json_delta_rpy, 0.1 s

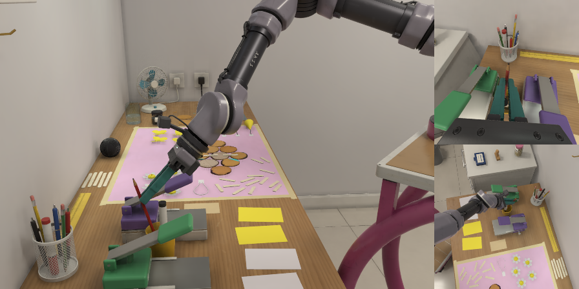R 715 465 155, 35 61 -71, 80 -59 -12, 6. Camera 85 936 562, 62 -70 -35, -75 -66 -1

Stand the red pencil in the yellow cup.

{"arm": {"position": {"x": -1.5, "y": -0.6, "z": -5.8}, "grip": 0.00}}
